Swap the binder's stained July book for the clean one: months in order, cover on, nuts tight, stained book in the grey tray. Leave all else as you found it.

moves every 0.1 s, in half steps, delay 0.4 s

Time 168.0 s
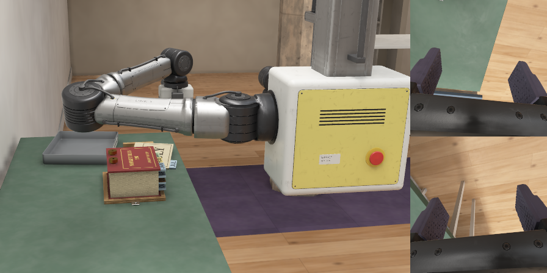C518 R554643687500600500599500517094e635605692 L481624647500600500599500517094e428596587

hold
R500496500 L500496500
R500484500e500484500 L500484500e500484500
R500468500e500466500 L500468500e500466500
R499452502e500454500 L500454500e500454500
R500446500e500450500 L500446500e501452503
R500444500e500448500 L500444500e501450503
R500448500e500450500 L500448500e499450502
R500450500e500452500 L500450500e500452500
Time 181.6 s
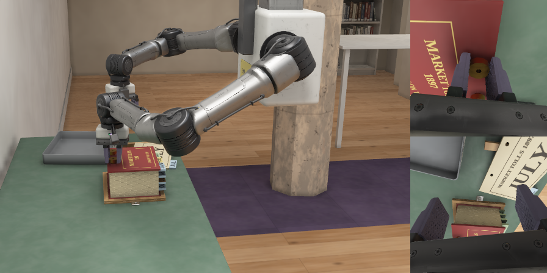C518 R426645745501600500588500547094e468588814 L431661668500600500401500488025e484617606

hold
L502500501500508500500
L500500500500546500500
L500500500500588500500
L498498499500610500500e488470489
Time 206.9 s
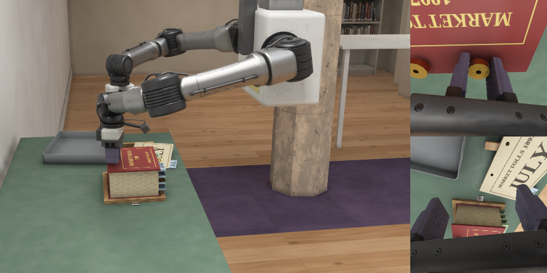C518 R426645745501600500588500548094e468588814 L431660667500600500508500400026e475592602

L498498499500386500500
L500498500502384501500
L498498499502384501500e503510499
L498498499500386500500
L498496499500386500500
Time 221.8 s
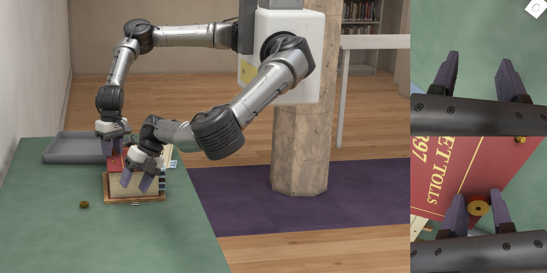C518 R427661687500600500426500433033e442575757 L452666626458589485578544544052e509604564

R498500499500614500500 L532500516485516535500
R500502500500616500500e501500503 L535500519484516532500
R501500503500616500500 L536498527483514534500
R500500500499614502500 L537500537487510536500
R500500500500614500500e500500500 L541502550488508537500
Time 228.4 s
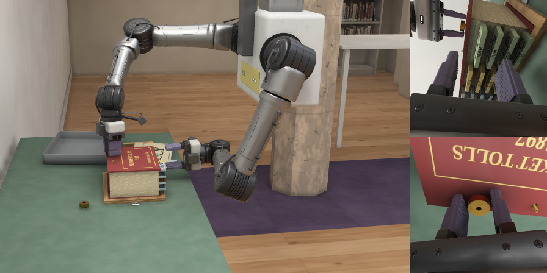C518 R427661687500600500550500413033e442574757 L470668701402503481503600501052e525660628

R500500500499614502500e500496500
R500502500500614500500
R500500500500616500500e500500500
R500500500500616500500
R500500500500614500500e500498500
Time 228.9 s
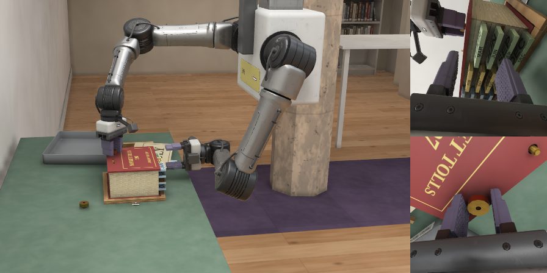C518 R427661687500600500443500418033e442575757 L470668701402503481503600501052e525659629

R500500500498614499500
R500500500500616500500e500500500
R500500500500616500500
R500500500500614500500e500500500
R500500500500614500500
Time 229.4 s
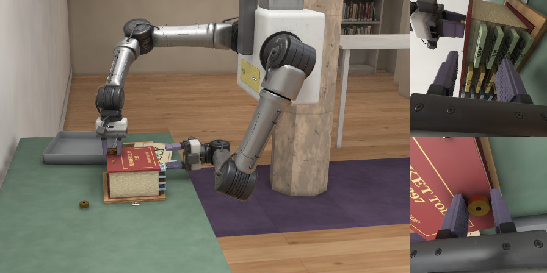C518 R427661687500600500400500507033e442575757 L470668701402503481503600501052e525659629

R500500500500614500500e501496503
R500500500499614502500
R500500500499616502500e500496500
R500500500498616499500
R500500500498614499500
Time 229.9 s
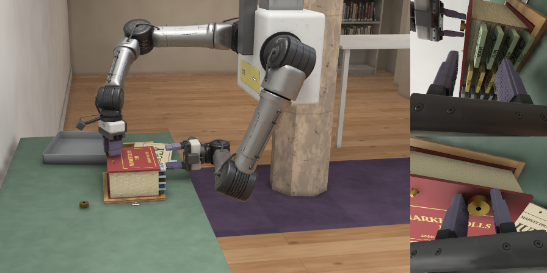C518 R427661687500600500445500584033e442575757 L470668701402503481503600501052e525659628

R500500500500614500500e500500500
R500500500500612500500
R501498498500604500467
R500500500500568500500e500500500
R500500500500530500500
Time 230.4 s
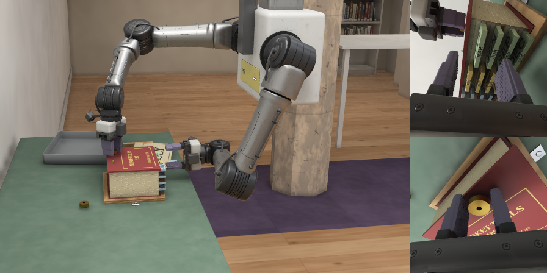C518 R427661687500600500544500590033e442576758 L470668701402503481503600501052e525659629

R500500500
hold
hold
hold
hold
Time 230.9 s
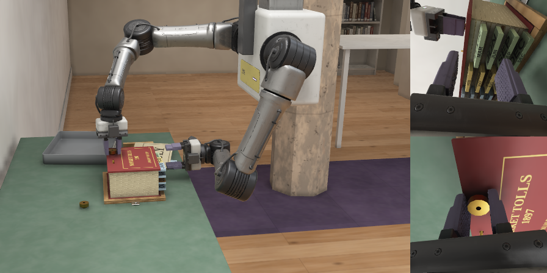C518 R427661687500600500595500530027e442576757 L470668701402503481503600501052e525659629

R500500500500454500500
R500500500500410500500e500496500
R500500500500388500500
R500500500500386500500
R500500500500384500500e500498500
R498500499500384500500
R498500499500386500500e500494500
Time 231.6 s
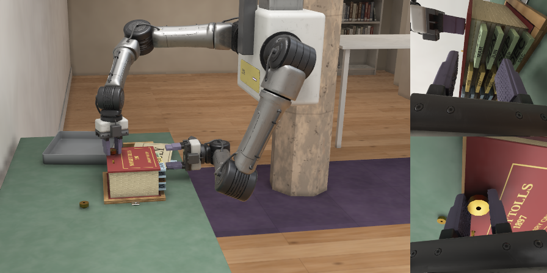C518 R427661687500600500582500557027e442576757 L470668701402503481503600501052e525659628

R498500499500386500500
R498500499500384500500e500496500
R498500499500384500500
R498500499502386501500
R498500499502386501500e500500500
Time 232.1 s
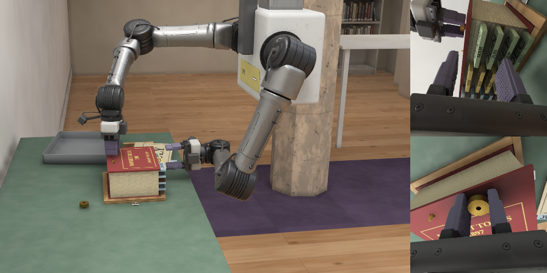C518 R427661687500600500494500600027e442575757 L470668701402503481503600501052e525659629

R498500499500386500500e500494496 Le500494500
R498500499500384500500
R498500499502384501500
R500500500499386502500e499498497
R500500500500386500500
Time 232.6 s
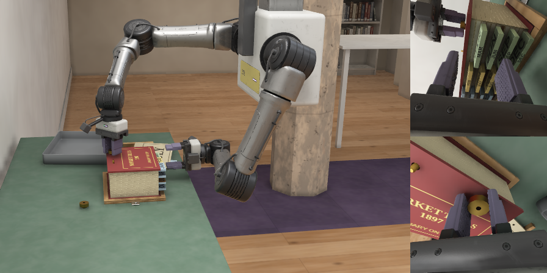C518 R427661687500600500411500546027e442575757 L470668701402503481503600501052e525660628

R500500500502384501500
R500500500499384502500e499498497
R500500500500384500500
R500500500500386500500
R500500500500386500500e500500500
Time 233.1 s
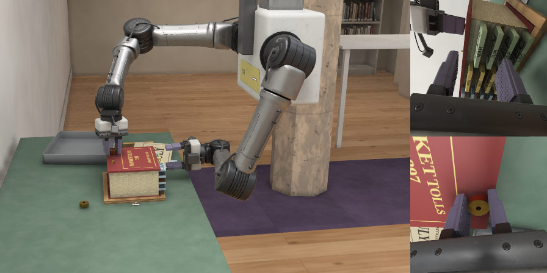C518 R427660687500600500414500448027e442575757 L470668701402503481503600501052e525659628

R500500500500384500500
R500500500500384500500
R500500500500386500500e500498500
R500500500500386500500
R500500500502384501500e500494500
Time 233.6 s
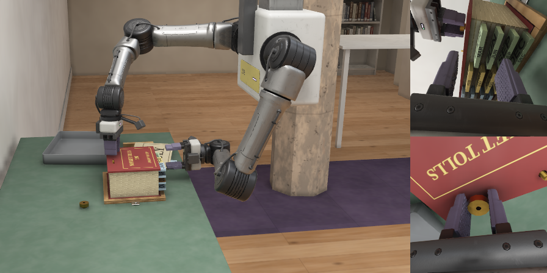C518 R427660687500600500500500400027e442575757 L470668701402503481503600501052e525659628

R500500500500392500510
R500500500500432500506
R500500500499474502500
hold
hold
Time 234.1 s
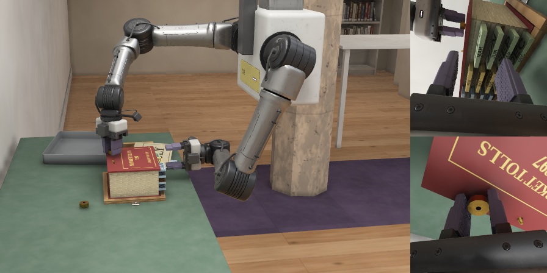C518 R427660687500600500586500449027e442574757 L470668701402503481503600501052e525659628

R500500500502500501500
R500500500502506501500
R500500500500546500500e500494500
R500500500498588499500
R500498500498610499500
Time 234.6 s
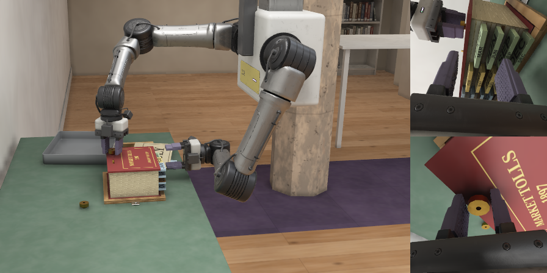C518 R427660687500600499597500477033e442575757 L470668701402503481503600501052e524660628

R500500500500614500500e500498500
R500500500500616500500
R498500499500614500500e500494496
R500500500500614500500
R500500500500614500500
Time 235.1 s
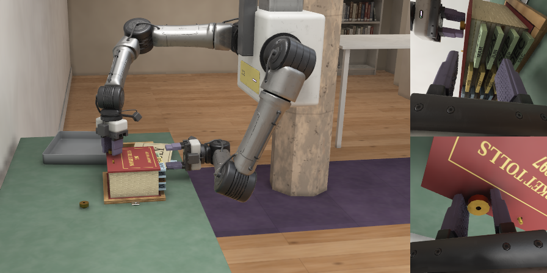C518 R427660687500600500574500433033e442575757 L470668701402503481503600501052e524660628

R500502500500616500500e500502500
R500500500500616500500
R500500500500614500500
R500500500498614499500e500498500
R500500500499614502500 Le500504500
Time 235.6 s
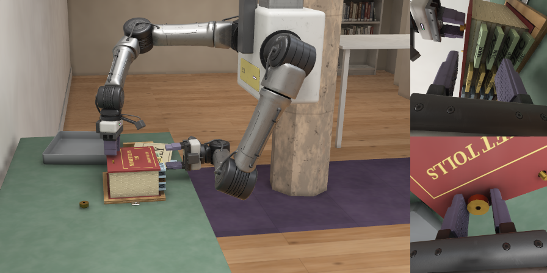C518 R427660687500600500481500402033e442575757 L470668701402503481503600501052e525658629

R500500500499614502500
R502500501500614500500e500500500
R500498500498614499500
R498500499498616499500
R500502500500616500500e500500500
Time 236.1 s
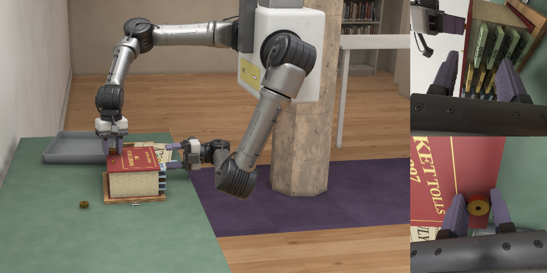C518 R427660687499600500406499466033e442574757 L470668701402503481503600501052e525658629

R502500501500614500500
R500500500500614500500
R497498501498614499500e499500497
R500500500498616499500
R501500498500616500500
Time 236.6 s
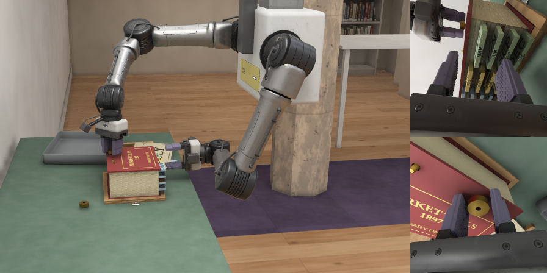C518 R427660687500600500417500555033e442575757 L470668701402503481503600501052e525658629

R502502501500616500500e499502497
R500500500500614500500
R500498500500614500500
R498498499499612502500e500502500
R500500500499604502467
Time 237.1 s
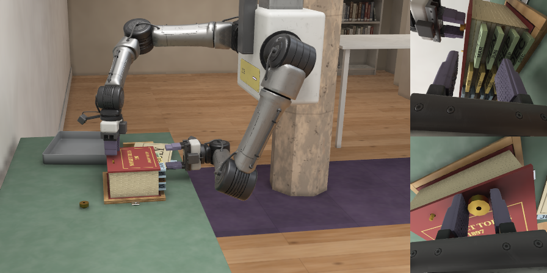C518 R427660687500600500515500599033e442575757 L470668701402503481503600501052e525658629

R500500500498568499500
R500502500498530499500
R500500500
hold
hold
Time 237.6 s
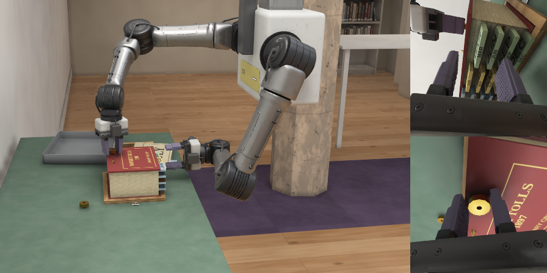C518 R427660687499600500591501542033e442575757 L470668701402503481503600501052e525659629

hold
hold
R500500500500454500500e499492497
R500500500502408501500 Le500500500
R500500500502388501500
R500500500500386500500
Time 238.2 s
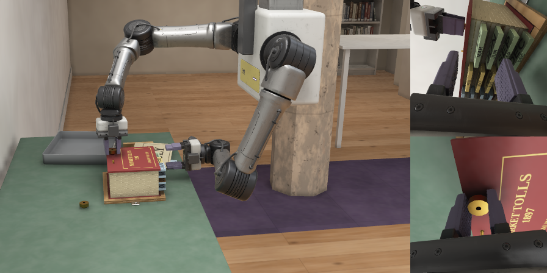C518 R427660687500600500596500529025e442576758 L470668701402503481503600501052e525659629

R500500500500386500500
R500500500502384501500e500496500
R500500500502384501500
R500500500502384501500e499494493
R500500500502386501500
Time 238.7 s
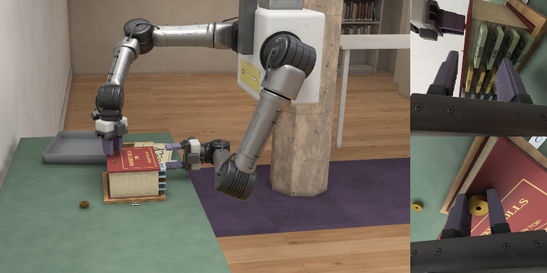C518 R427660687500600500553500585025e442575758 L470668701402503481503600501052e525659629

R500500500502386501500
R500500500502386501500e500498500
R500500500502384501500
R500498500502384501500
R500498500502384501500e500496500
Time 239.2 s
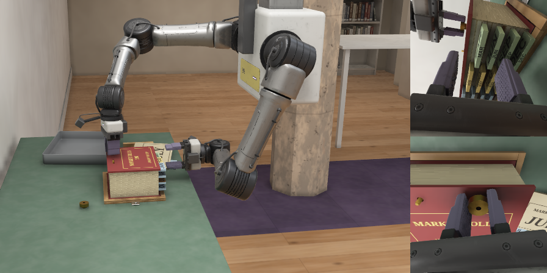C518 R427660687500600500454500589025e442575757 L470667701402503481503600501052e525658629

R500498500502386501500
R500498500502386501500e499494493
R500498500501386503500 Le500498500
R500498500501384503500e500494500
R500498500500384500500
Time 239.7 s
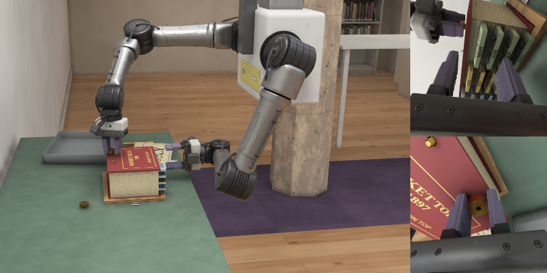C518 R427660687500600500400500507025e442575758 L470668701402503481503600501052e525659629

R500498500500386500500e500494500
R500498500500386500500
R500498500500384500500
R500498500500384500500e500494500
R500498500500386500500
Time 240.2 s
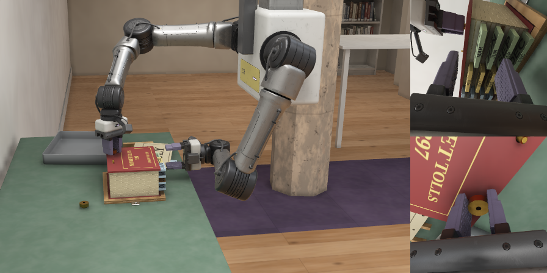C518 R427660687500600500443500418025e442575757 L470668701402503481503600501052e525659629

R500498500500386500500
R500498500500386500500e499498497
R500498500500384500500
R500498500500392500510
R500498500500432500508
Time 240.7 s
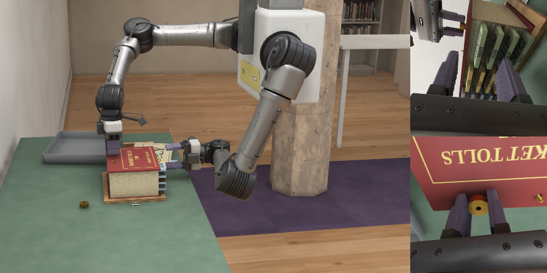C518 R427660687500600500541500409025e442574757 L470668701402503481503600501052e525659629

R500498500500472500500
hold
hold
hold
R500502500500508500500
